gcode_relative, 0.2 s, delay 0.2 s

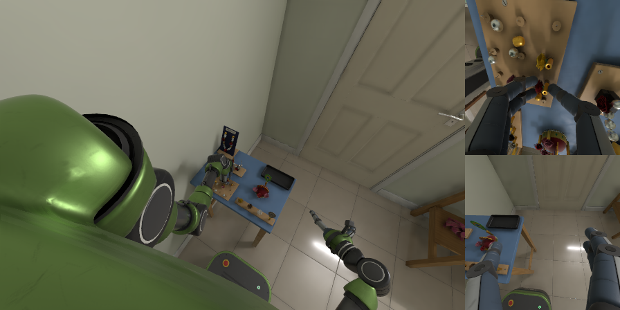R 465 -189 275, 76 11 -64, 14 -99 0, 126, tips 0 -75 146, 12 74 147, -12 74 147. L 495 329 36, -14 -15 -98, 99 2 -14, 16, tips 0 17 146, 12 -16 147, -12 -16 148. Base. Head 32 56. Camera 93 39 1024, 47 30 -83, 54 -84 0

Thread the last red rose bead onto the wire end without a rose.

T2 G91 G1 X0.5 Y0.2 Z5.4 A0.0 B0.0 C0.0 S0.0
T2 M100 (thumb) 0.0 -1.8 -0.4
T2 M100 (index) 0.0 1.4 0.4
